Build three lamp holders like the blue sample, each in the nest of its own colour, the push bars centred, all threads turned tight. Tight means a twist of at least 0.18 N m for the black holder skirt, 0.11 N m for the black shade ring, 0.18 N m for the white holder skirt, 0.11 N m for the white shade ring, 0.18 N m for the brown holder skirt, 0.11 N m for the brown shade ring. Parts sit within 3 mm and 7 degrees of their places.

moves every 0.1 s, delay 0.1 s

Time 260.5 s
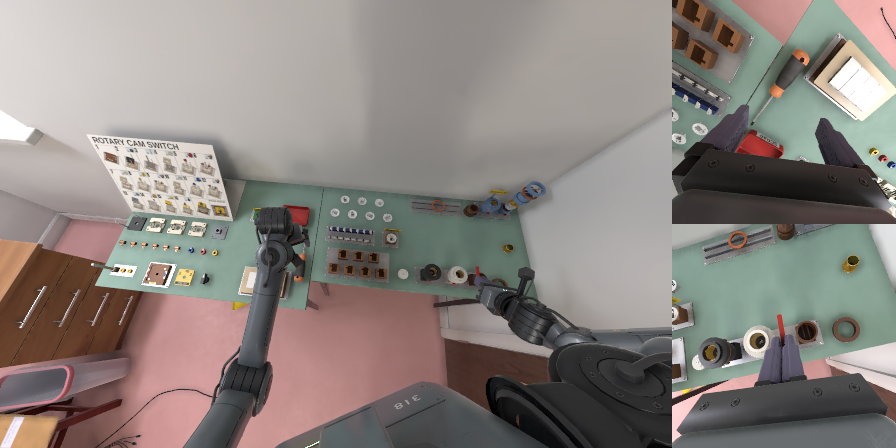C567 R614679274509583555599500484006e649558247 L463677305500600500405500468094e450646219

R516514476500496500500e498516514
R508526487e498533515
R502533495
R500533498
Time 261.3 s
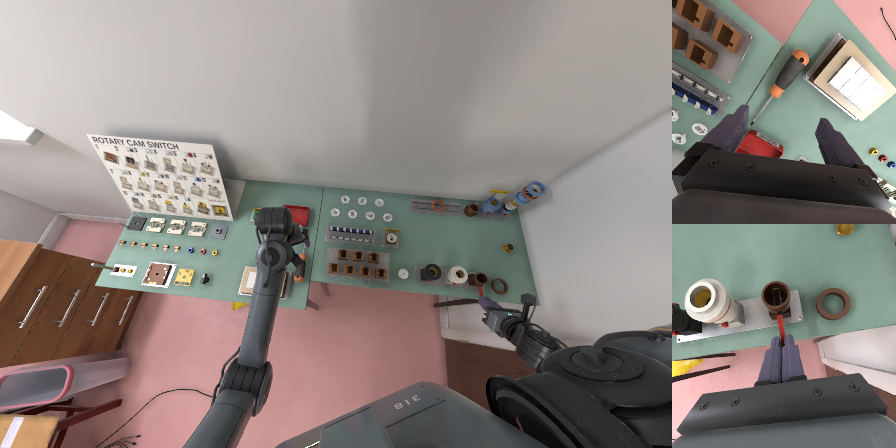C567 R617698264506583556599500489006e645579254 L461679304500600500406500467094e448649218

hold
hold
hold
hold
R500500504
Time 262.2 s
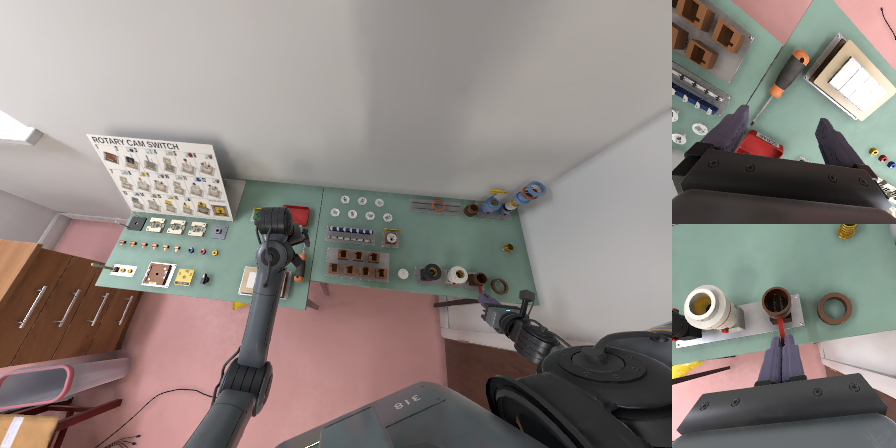C567 R618698268507583556599500488006e645577254 L461680304500600500406500467094e448649218

R501500516
R501499510
hold
R500500500
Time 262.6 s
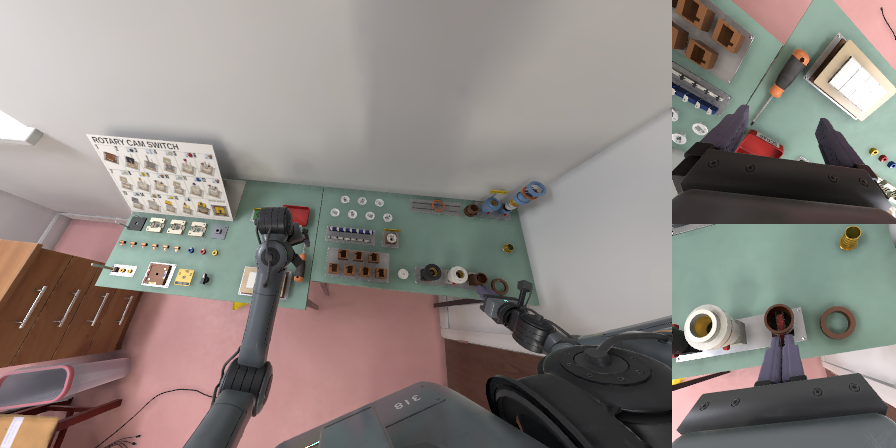C567 R621695274507583555599500488006e648571254 L463677305500600500405500468094e450646219

hold
R500500500500500500510
R500500500500500500507
hold
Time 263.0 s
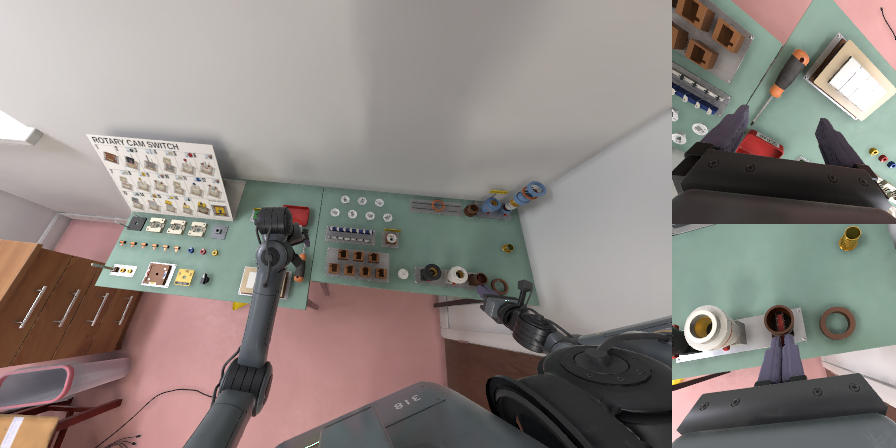C567 R621695274507583555599500488006e648571254 L463677305500600500405500468094e450646219

hold
hold
hold
R500500499499500500500
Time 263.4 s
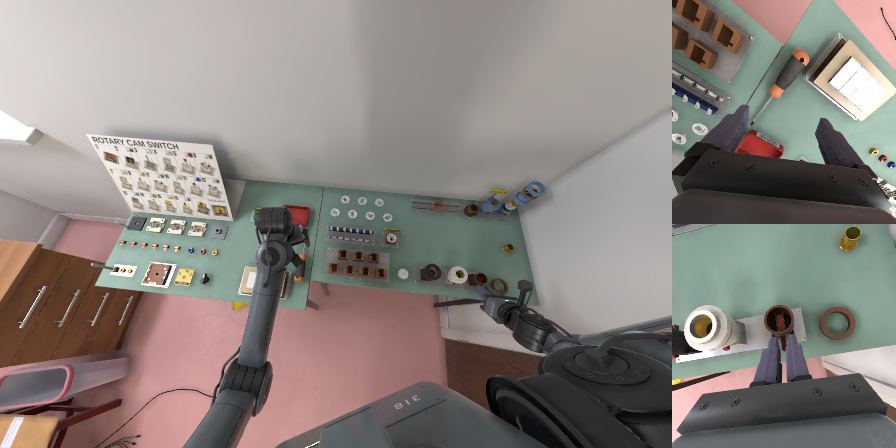C567 R621695274507583555599500488013e648571254 L463677305500600500405500468094e450646219

R499501498495500500500
R499502497490500501500
R500502496487500502500
R500502494485500502500
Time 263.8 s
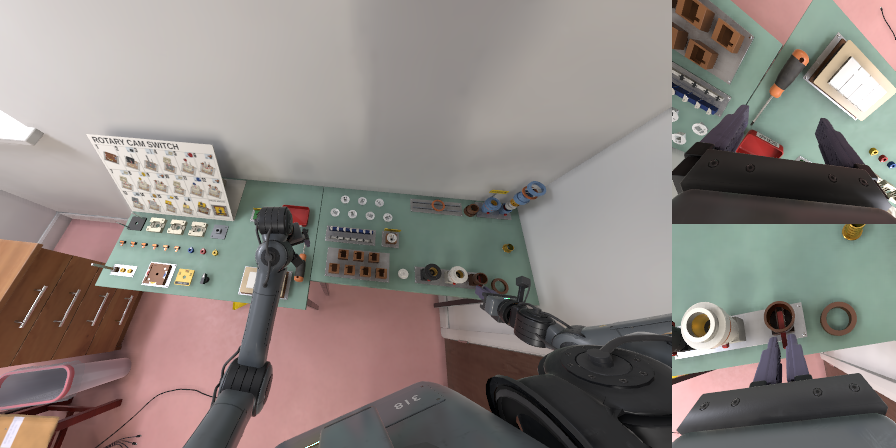C567 R618698272506588547599500488013e646570253 L461680304500600500406500467094e448649218

R499502493484500502500
R499502493484500502500
R500501493484500502500
R500501492484499501500
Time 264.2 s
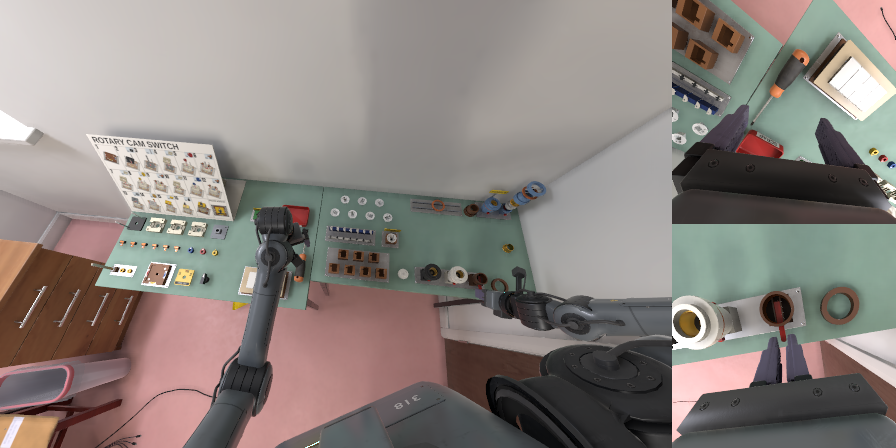C567 R618699269502597522599500488013e646560250 L461680304500600500406500467094e448649218

R500502493484499501500
R499502493485500502500
R496501495489500501500
R493501498494500500500
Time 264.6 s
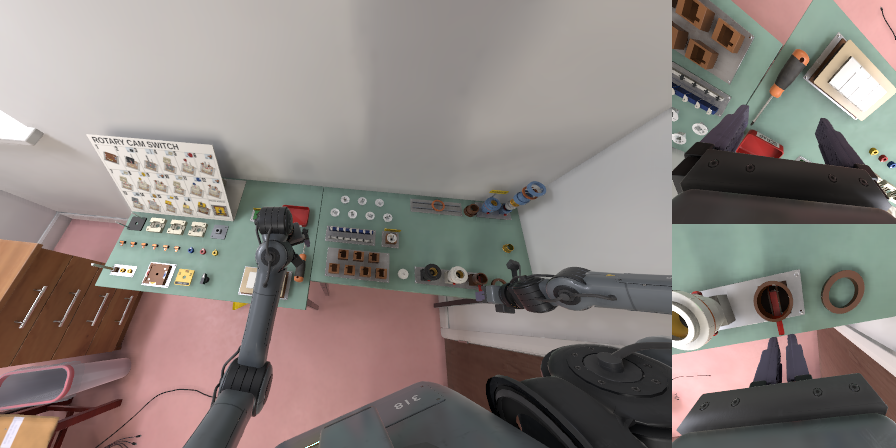C567 R619697267500600502599500488013e648558252 L463677305500600500405500468094e450646219

R493502503
R496501509499500500500
R499501512
R501500512
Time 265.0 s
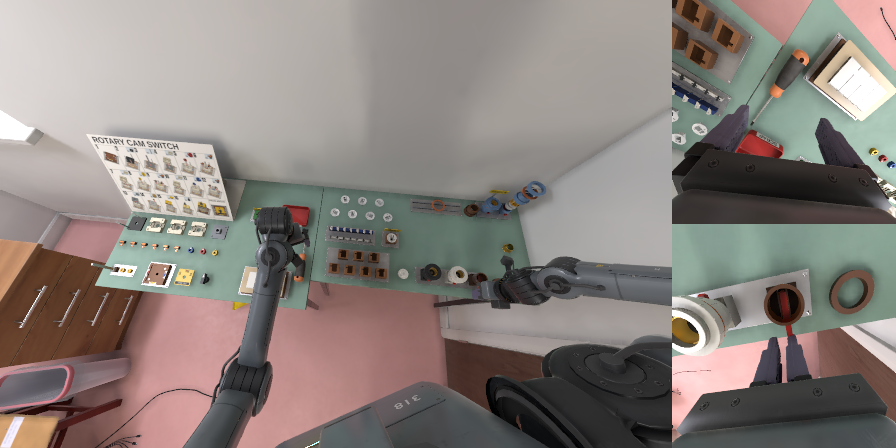C567 R615700270500600500599500489013e645563253 L461680304500600500406500467094e448649218

R501500506
hold
R500500500
hold
R500500500
R500500498
